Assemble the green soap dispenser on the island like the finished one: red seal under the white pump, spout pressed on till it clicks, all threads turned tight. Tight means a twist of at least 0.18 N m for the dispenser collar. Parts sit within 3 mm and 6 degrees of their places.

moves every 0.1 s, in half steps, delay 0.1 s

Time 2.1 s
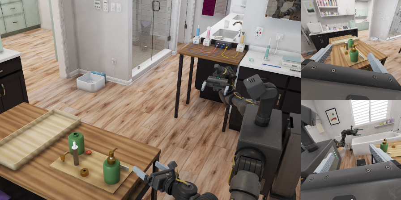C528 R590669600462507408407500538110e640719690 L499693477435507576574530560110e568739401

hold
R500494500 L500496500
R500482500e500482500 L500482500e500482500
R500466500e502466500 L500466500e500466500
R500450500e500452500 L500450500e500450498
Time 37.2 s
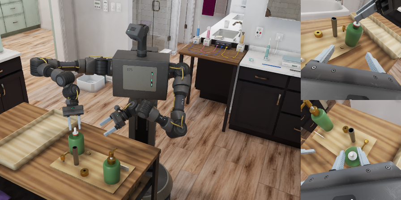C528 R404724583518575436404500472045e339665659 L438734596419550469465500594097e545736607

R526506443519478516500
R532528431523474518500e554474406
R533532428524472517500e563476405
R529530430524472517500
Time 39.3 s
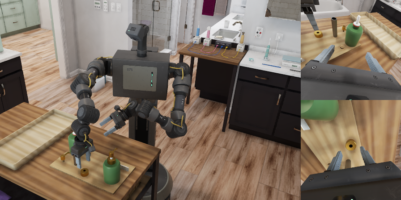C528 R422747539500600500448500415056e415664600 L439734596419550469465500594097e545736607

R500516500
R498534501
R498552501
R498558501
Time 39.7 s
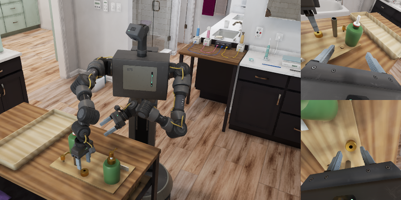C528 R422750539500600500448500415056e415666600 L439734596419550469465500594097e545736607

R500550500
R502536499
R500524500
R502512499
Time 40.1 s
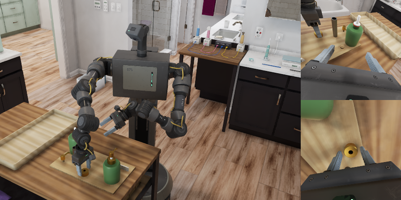C528 R422760539500600500447500415056e416673599 L439734596419550469465500594097e545736607

hold
hold
hold
R498500501500500500479
hold
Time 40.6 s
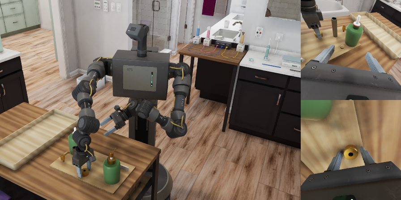C528 R422762539500600500448500415056e416674599 L439734596419550469465500594097e545736607

hold
hold
hold
R501498502
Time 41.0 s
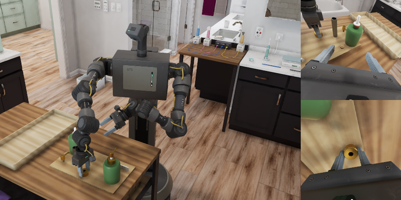C528 R422762539500600500448500415040e416674599 L439734596419550469465500594097e545736607

hold
hold
R500500500
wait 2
R500488500 L494502499498502504500
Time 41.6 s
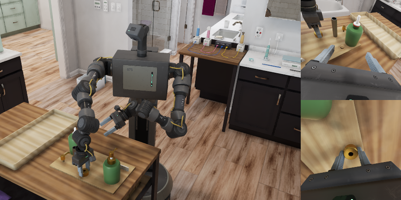C528 R422762539500600500448500415040e416674599 L439734596419550469465500594097e545736607

R500474500 L487504495497506510500
R500448500500496500500 L472508488495512518500
R501426502500492500500 L463508482493514525500
R500402500500486500500 L455512478490516531500
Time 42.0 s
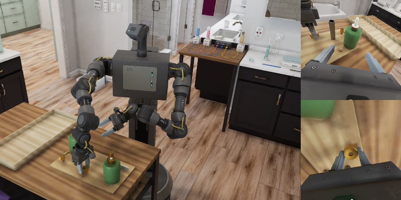C528 R422755539500600500449500414040e415671599 L435735595414543473470499595097e547741611

R499394506502480499500 L451512478490516531500
R492392520500476500500 L441522478493510522500
R483404539500474500500 L435530480
R472426564502474499500 L442528487
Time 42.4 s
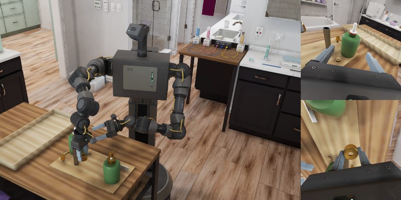C528 R422735541500600499461499408040e412656602 L425738590406527479478500598097e546748619

R462448585502474499500 L458518496498500501500
R460464599502474499500 L479508498
R460472604500476500500
R460478604503476500500
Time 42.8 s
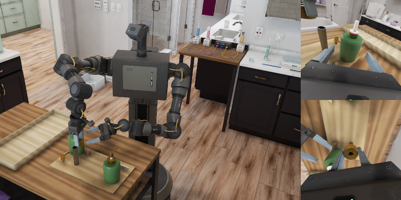C528 R414725557500600499479499402040e392643611 L417742589406526479478500598097e540748620

R459478602503478500500
R460480599502478499500 L500500500
R461480591500480500500e433470569
R470486572502484499500e459466556
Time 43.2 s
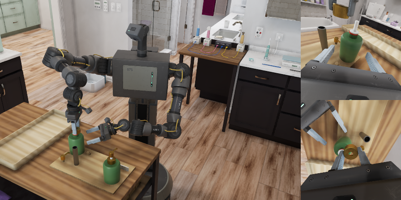C528 R406721577500600499494499400040e374637624 L417742589406526479478500598097e539748620

R483490549503488500500e478472538
R493496525
hold
hold
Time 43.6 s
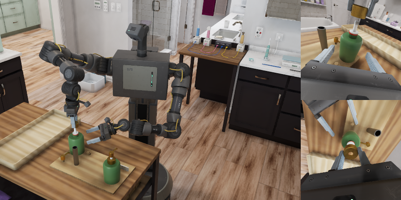C528 R403719586500600500501500400040e367632633 L417742589406526479478500598097e539748620

hold
hold
hold
R500502500500496500500 L492504499
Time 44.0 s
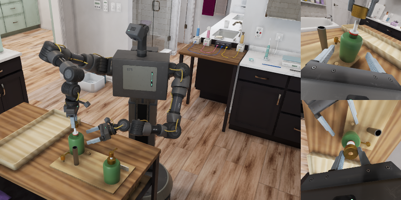C528 R403719586500600500501500400040e367632633 L417742589406526479478500598097e539748620

R500506500500490500500 L480508497
R498512501500478500500 L463516492
R498518501500470500500 L448522488e453494506
R501522502500464500500 L442524487e445490509
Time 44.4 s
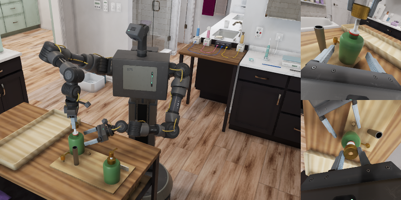C528 R403721586500600500511500401040e367633632 L412744588406526479479500598097e536747620

R500524500500464500500 L448522488
R502524499499462498500 L457516491
R501524502500462500500 L467514494e473484492
R501524502500464500500 L478510496e486484488
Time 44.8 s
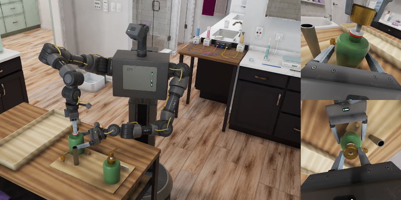C528 R403726586500600500535500406040e367635631 L402748585406526479479500598097e527745621

R500524500500466500500 L488506496e494486487
R502524499500472500500 L494502499e497492492
R502522499500478500500
R501516502500484500500
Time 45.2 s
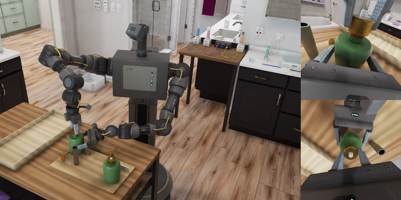C528 R403731586500600500554500416040e367637630 L400749585406526479478500598097e525742619

R500510500500488500500
L500500500
L500500500500500500460
L500500500500500500460
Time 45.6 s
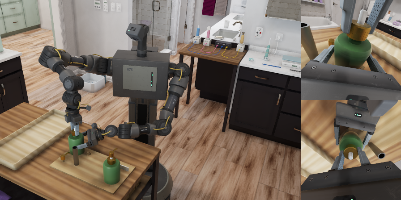C528 R403732586500600500560500420040e367638629 L400749585406526479478500598097e525742619

L500500500500500500460
hold
L501500502500500500460
L500500500500500500490
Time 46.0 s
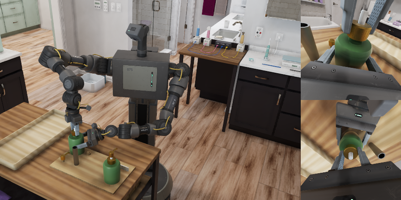C528 R403732586500600500560500420040e367638629 L400749585406526479478500598086e524742619

L500500500500500500490
L500500500500500500490
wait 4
R500504500500546500500
R500504500500590500500e496508498
R500504500500616500500
R500504500500620500500
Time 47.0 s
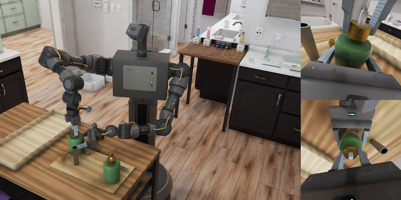C528 R403732586500600500537500407040e367639629 L400749585406526479478500598086e524742619

R500504500500620500500
R500504500500620500500e496514498
R500504500500620500500
R500504500500622500500
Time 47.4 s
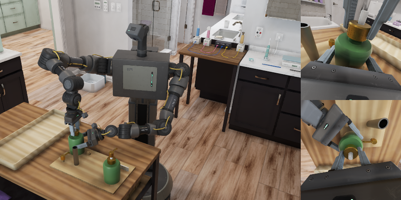C528 R403732586500600500459500409040e365642629 L400749585406526479478500598086e524742619

R500504500500622500500
R500504500500622500500e496512498
R500504500500620500500
R500504500500620500500e504494499
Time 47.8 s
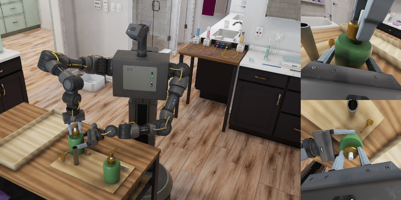C528 R403732586500600500406500466040e364644629 L400749585406526479478500598086e524742619

R500504500500620500500
R500504500500620500500e502500499
R500504500500620500500
R500504500500622500500e502500499
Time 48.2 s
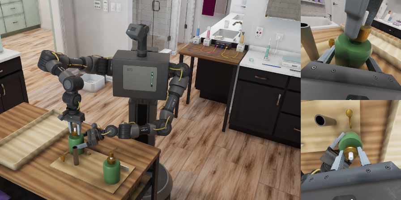C528 R403732586500600500410500544040e364644629 L400749585406526479478500598086e524742619

R500504500500620500500e504494499
R500504500500620500500
R500504500500620500500
R500504500500622500500e496512498
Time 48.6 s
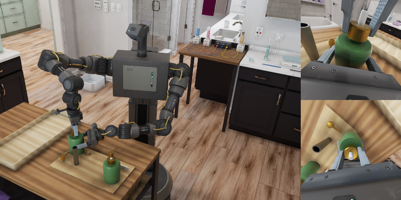C528 R403733586500600500461500592040e364644629 L400749585406526479478500598086e524742619

R500504500500620500500e503492500
R500504500500618500500
R500504500500620500500e500500500
R500504500500620500500
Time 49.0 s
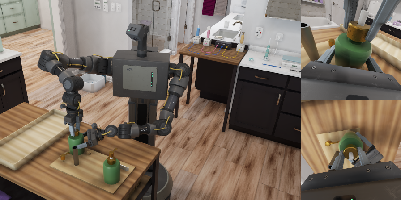C528 R403733586500600500548500588040e364644629 L400749585406526479478500598086e524742619

R500504500500622500500e499506498
R500504500500620500500e502498499
R500504500500620500500e502498499
R500504500500614500500
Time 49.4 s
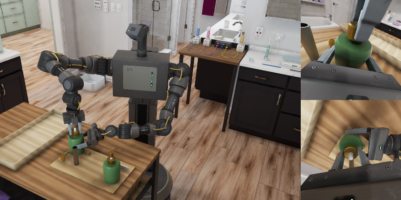C528 R403733586500600500596500526040e364644629 L400749585406526479478500598086e524742619

R500504500500576500500
R500504500500534500500
hold
hold
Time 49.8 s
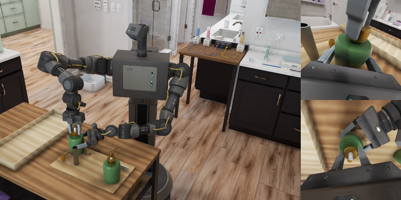C528 R403733586500600500597500474040e364645629 L400749585406526479478500598086e524742619

R500504500500500500511
hold
hold
hold
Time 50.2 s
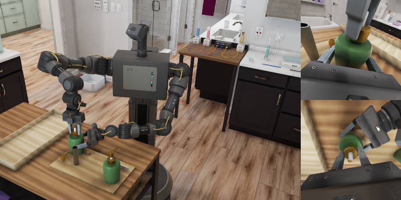C528 R403733586500600500596500474047e364645629 L400749585406526479478500598086e524742619

R500500500500494500500
R501498502500458500500e504488502
R501498502500418500500
R500500500500392500500
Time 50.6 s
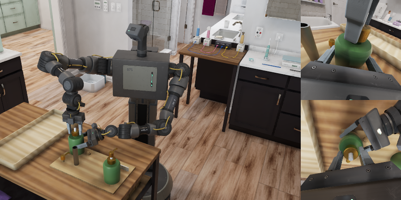C528 R403733586500600500600500491051e364645629 L400749585406526479478500598086e524742619

R502500499500386500500e506486501
R500500500500386500500
R500498500500386500500
R500500500500386500500e506486501
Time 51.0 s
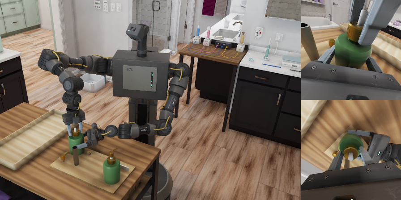C528 R403733586500600500578500562051e365642629 L400749585406526479478500598086e525742619

R500500500500386500500
R500500500500386500500
R500500500500386500500
R500498500500386500500e500502500
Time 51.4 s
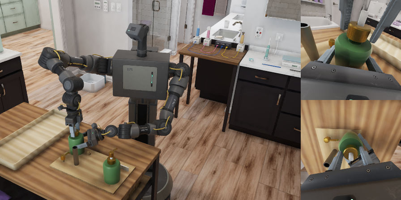C528 R403733586500600500512500599051e366640629 L400749585406526479478500598086e524742619

R500498500500386500500
R500500500500388500500
R500500500500388500500
R501500502500386500500e497504500
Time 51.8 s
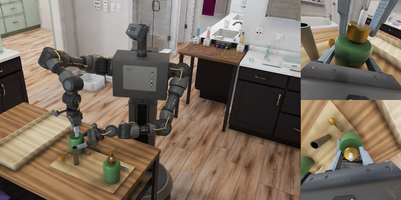C528 R403733586500600501440500580051e366640629 L400749585406526479478500598086e525742619

R500500500500384500500
R500500500500386500500
R500500500500384500500
R500498500500386500500e498502501
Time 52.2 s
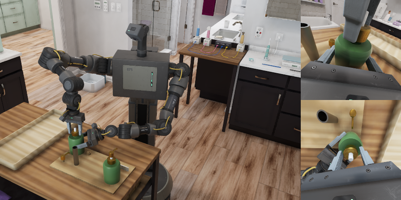C528 R403733586500600501401500514051e367640629 L400749585406526479478500598086e525742619

R500498500500386500500
R500500500500386500500
R500500500500386500500
R500500500500384500500e498500501
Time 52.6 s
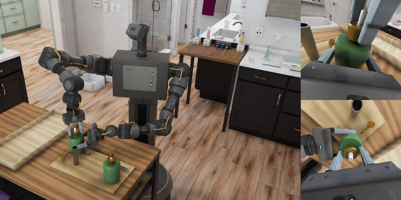C528 R403733586499600500419500441051e367640629 L400749585406526479478500598086e525742619

R500500500500394500500
R500500500500430500500
R500500500500470500500
hold
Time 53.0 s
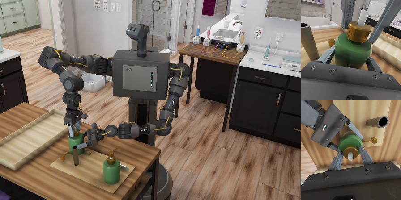C528 R403733586499600500467500406051e367639629 L400749585406526479478500598086e525742619

R500500500500500500460
R500500500500500500460
R500500500500500500460
R500500500500500500460
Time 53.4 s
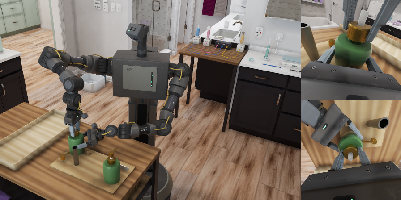C528 R403733586499600500468500405041e367639629 L400749585406526479478500598086e524742619

R502500499500508500490
R502500499500544500490
R502500499500584500490
R500500500500606500500
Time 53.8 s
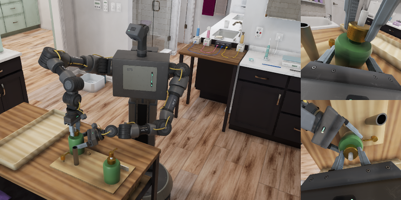C528 R403733586500600500451500413040e367640629 L400749585406526479478500598086e524742619

R500500500500614500500
R502500499500612500500
R500500500500614500500
R500500500500614500500
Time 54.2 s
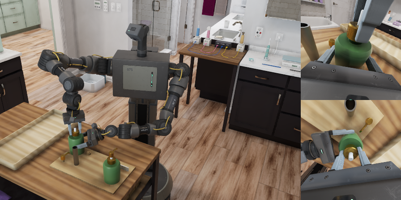C528 R403733586500600501404500471040e365643629 L400749585406526479478500598086e524742619

R500500500500614500500e496508501
R500500500498614501500e501494502
R500500500498614501500e504488502
R499500498500614500500
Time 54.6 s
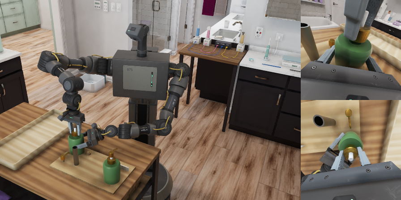C528 R403733586500600500411500546040e364645629 L400749585406526479478500598086e524742619

R499500498500614500500
R500500500500614500500e496508501
R500500500498614501500e503492500
R500500500500614500500e504488502
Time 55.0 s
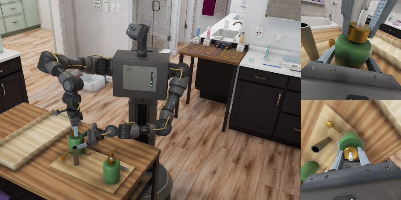C528 R403733586501600500469500595040e364646629 L400749585406526479478500598086e524742619

R500500500500614500500
R500500500500614500500
R500500500500614500500e497506500
R500500500500616500500e504490499
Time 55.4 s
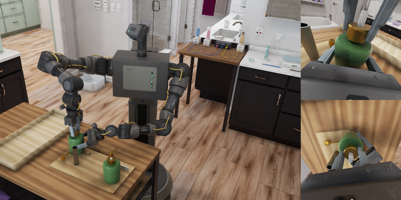C528 R403733586501600500535500594040e364645629 L400749585406526479478500598086e524742619

R500500500500614500500
R500500500500614500500
R498500501500612500500e497508500
R500500500500614500500
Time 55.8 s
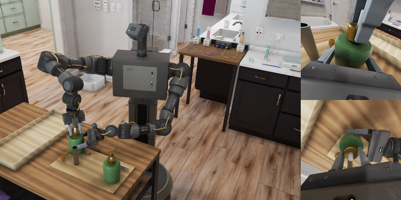C528 R403734585501600500594500533040e364645629 L400749585406526479478500598086e524742619

R500500500500606500500
R500500500500570500500
R501500502500530500500
hold
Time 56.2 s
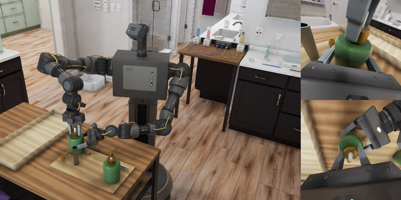C528 R403734585500600500597500477040e363647629 L400749585406526479478500598086e525742619

hold
hold
R501500502500500500511
hold
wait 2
